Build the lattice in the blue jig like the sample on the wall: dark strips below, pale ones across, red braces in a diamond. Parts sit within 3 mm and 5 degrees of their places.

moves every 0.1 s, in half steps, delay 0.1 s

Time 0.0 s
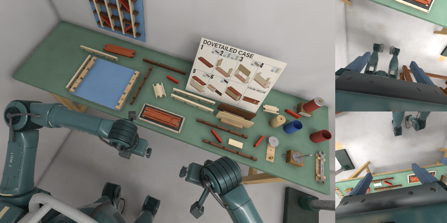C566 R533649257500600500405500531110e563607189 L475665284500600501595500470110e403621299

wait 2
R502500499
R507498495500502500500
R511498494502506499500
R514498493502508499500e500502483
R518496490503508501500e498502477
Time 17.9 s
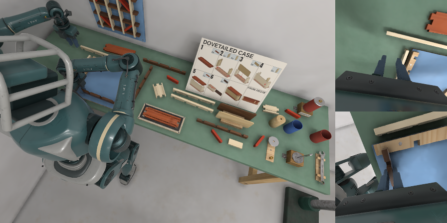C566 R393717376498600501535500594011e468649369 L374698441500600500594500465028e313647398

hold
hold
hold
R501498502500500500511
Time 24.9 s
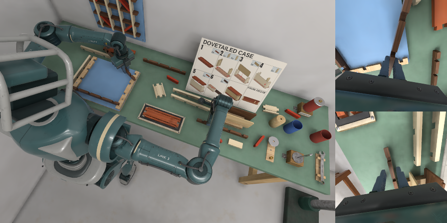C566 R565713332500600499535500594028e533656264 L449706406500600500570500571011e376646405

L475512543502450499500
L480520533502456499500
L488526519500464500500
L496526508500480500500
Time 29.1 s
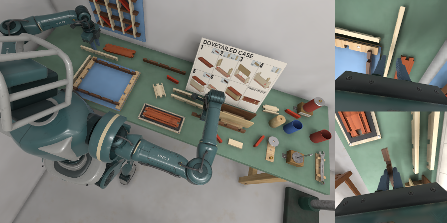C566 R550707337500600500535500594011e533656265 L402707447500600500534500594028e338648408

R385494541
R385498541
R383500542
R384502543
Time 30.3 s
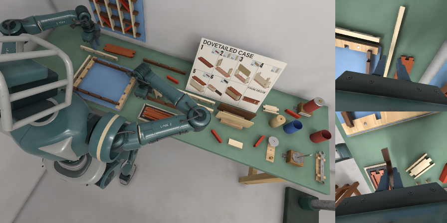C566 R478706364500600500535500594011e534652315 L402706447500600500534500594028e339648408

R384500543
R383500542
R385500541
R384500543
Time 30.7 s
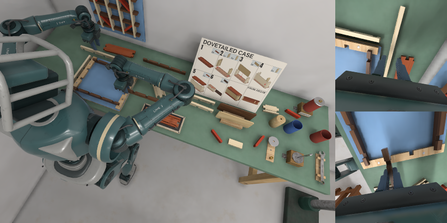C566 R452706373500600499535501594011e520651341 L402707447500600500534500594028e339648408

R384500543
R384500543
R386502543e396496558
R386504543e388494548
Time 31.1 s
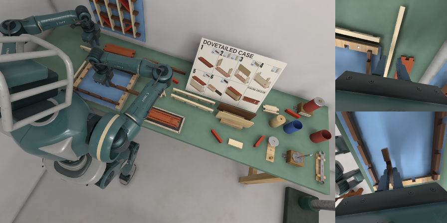C566 R427707382500600499535501594011e498651360 L402707447500600500534500594028e339648408

R389510541
R408520535
R437526527
R469528515
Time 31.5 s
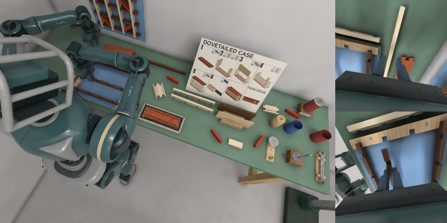C566 R402710391500600499535500594011e472652369 L402707447500600500534500594028e339648408

R492526507
R501516502
hold
hold
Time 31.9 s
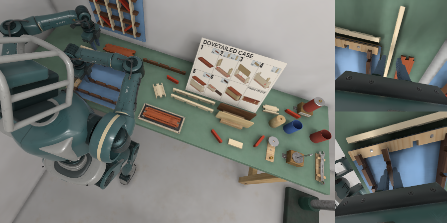C566 R399714393500600500535500594011e470654369 L402707447500600500534500594028e339648408

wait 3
R502500499501502502500
R502504499
R500508500
R500510500
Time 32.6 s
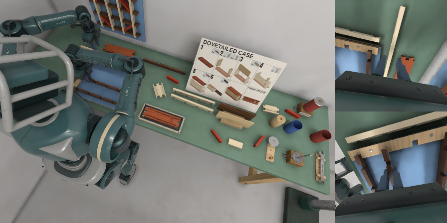C566 R400715392499600501536500593011e471654369 L402707447500600500534500594028e339648408

R500512500
R500512500
R500512500
R500514500
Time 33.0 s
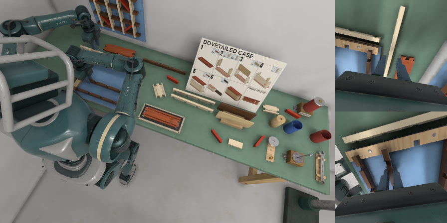C566 R400717392498600501536500593011e471655369 L402707447500600500534500594028e339648408

R500514500
hold
hold
hold
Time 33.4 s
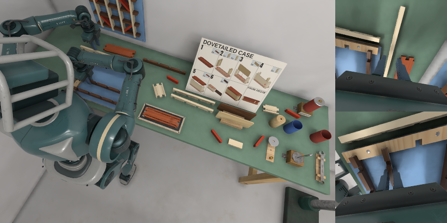C566 R400719392499600500536500593011e471656369 L402707447500600500534500594028e339648408

R500500500500500500511 L483500506
R501498502 L465500515
L450500520
R500490500 L443500520
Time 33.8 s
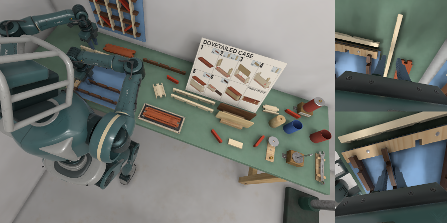C566 R400719393500600500536500593022e471656369 L397707449500600500534500594028e336648407

R500466500 L453500517
R508444504 L468500511
R545446518 L485500505501502502500
R582460534500500500506
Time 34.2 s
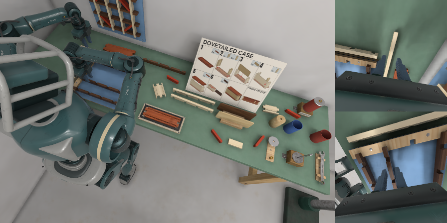C566 R401710393499600500535500593022e471653369 L388707452500600500534500594028e330649406

R602478542
R607488545
R607494545
R607498545
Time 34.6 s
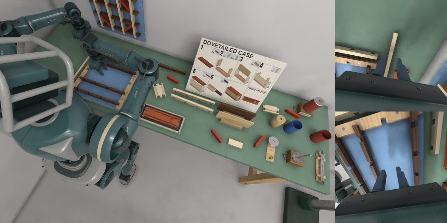C566 R427706404499600500536500593028e490650363 L388707452500600500535500594028e330649406

R605500545
R607500545
R605500545
R605500545500500500500
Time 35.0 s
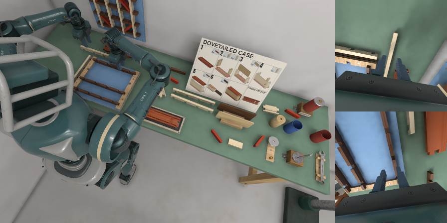C566 R447706412500600500536500593028e499651359 L388707452500600500535500594028e330649406

R605500545
R607502545
R607506545
R603512544
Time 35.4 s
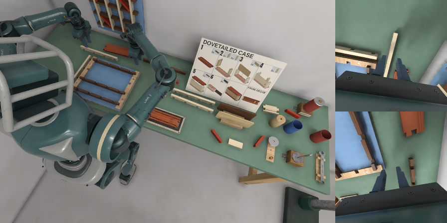C566 R471706422499600500536500593028e505652355 L388707452500600500535500594028e330649406

R593520541
R576526535
R549528523
R524526513
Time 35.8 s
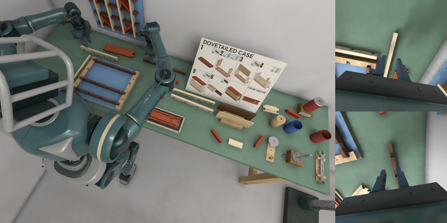C566 R490711430500600500536500593028e504654356 L388707452500600500535500594028e330649406

R508516504
R503504501
R500500500
hold
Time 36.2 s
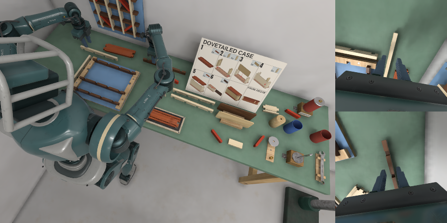C566 R492713431500600500535500593028e503656357 L388707452500600500535500594028e330649406

R500502500
R500512500
R502526499
R500534500
R500534500
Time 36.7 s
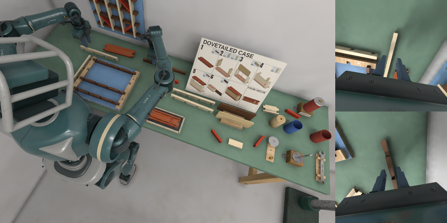C566 R492718431500600500536500593028e503658357 L388707452500600500535500594028e330649406

R500524500
R500514500501500502472
R500506500
R500504500500500500500
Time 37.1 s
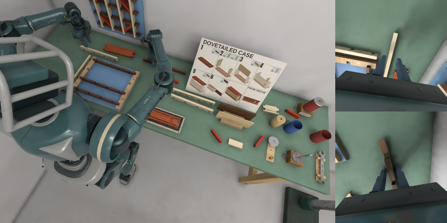C566 R492722431499600500536500593024e503660357 L388707452500600500535500594028e330649406

hold
R500502500
hold
R500500500
R500494500
R500486500
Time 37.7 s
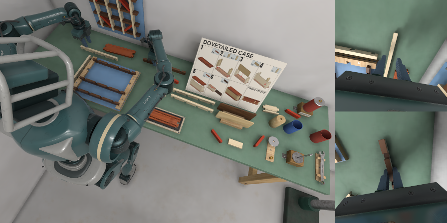C566 R492722431500600500535500593011e503660357 L388707452500600500535500594028e330649406

R500470500
R496456499
R469446492
R438446482
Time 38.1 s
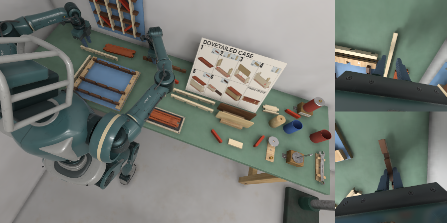C566 R491715430500600500536500593011e504656356 L388707452500600500535500594028e330649406

R410460473
R389476467
R379488464
R379494464
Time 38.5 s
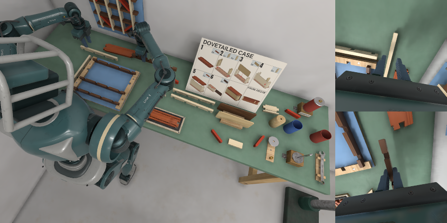C566 R470707424500600500536500593011e502653357 L388707452500600500535500594028e330649406

R377498465
R378500467
R377500465
R379502464
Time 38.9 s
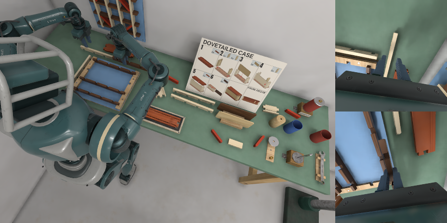C566 R443707417499600500536500593011e492652363 L388707452500600500535500594028e330649406

R379506464
R382510466
R405520472
R431528480
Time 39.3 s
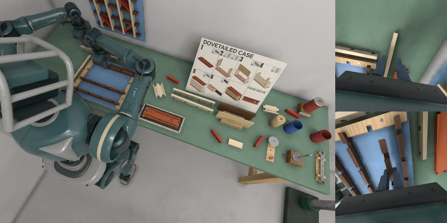C566 R419708410499600500536500593011e481652367 L388707452500600500535500594028e330649406

R465530491
R489526498
R500514500
hold
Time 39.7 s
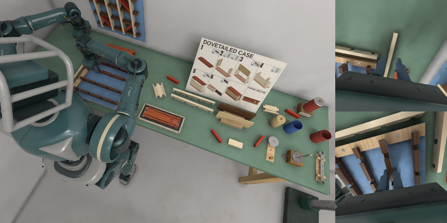C566 R410714408499600500536500593011e474656368 L388707452500600500535500594028e330649406

hold
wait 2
R503502501
R502506499
R500510500501500502500
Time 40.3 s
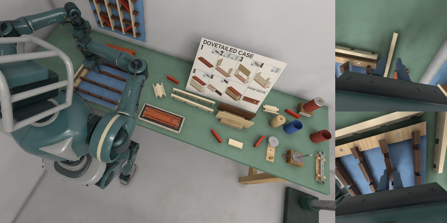C566 R410715408499600500536500593011e475656368 L388707452500600500535500594028e330649406

R500512500
R500512500
R500512500
R500512500
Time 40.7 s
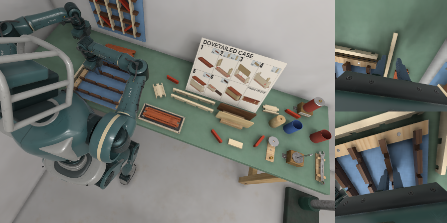C566 R410717408498600501536500593011e475658368 L388707452500600500535500594028e330649406

R500510500
R500508500
hold
hold
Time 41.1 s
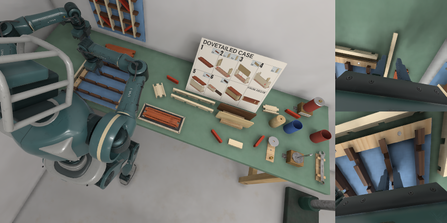C566 R410719408499600501535500594011e475658368 L388707452500600500535500594028e330649406

R500500500500500500511 L521500493
R500498500 L545500484
R500496500 L574502474
R500490500 L592506465
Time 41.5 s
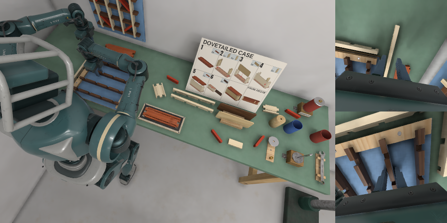C566 R410719408499600501535500594022e475658368 L395707450500600500535500594028e333649406

R502466499 L594512465
R512442498 L582518469
R547446490e547462488 L558520477
R588462479500500500506e586472474 L532522489
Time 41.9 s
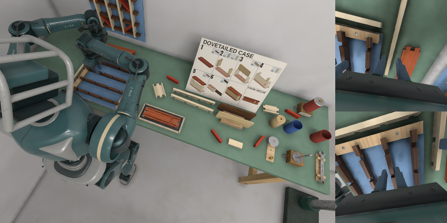C566 R412710407498600501535500594022e476655368 L414710443499600500535500594028e346650409

R612478475 L513514495
R616488474 L504506499
R615496472
R613498472
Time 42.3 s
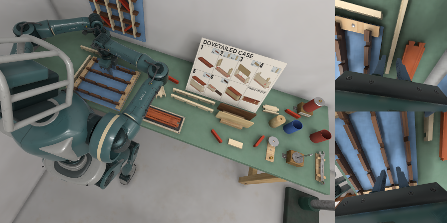C566 R436706402498600501535500594028e496651360 L416712442500600500535500594028e349651409

R616500474
R616500474
R616500474
R614500474499500498500
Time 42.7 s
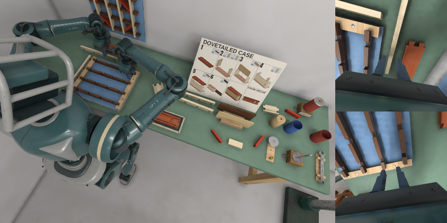C566 R462706396498600501535500593028e515651346 L416712442500600500535500594028e349651409

R613500472
R613500472e547496424
R614500474
R614500474499500498500
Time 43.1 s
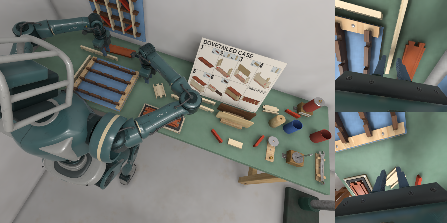C566 R487706390499600501535500594028e528652329 L416712442500600500535500594028e349651409

R616502474
R616502474
R614506474
R610510476
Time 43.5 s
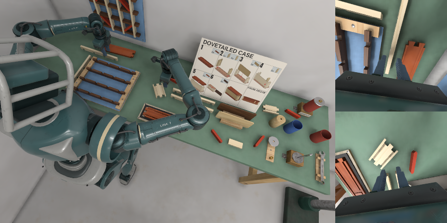C566 R512706384499600500535500594028e535653314 L416712442500600500535500594028e349651409

R600518477
R583524481
R555528489
R528526494
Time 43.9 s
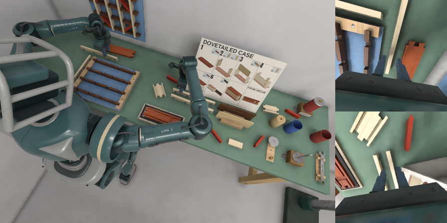C566 R532710379500600500535500594028e537655304 L416712442500600500535500594028e349651409

R510516499
hold
R500500500
hold
L500502500
L500512500
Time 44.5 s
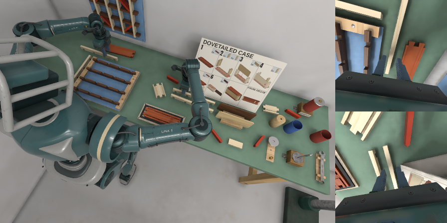C566 R535713378500600500535500594028e537657303 L416712442500600500535500594028e349651409

L499524498
L499532498e503510501
L500534500e504508501
Re499496498 L500526500
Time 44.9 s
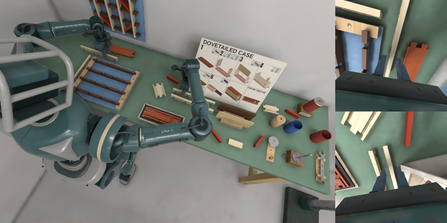C566 R534713378500600500535500594028e537657303 L416717442499600500535500594028e349653409

L500514500500498500472
hold
L500504500
hold
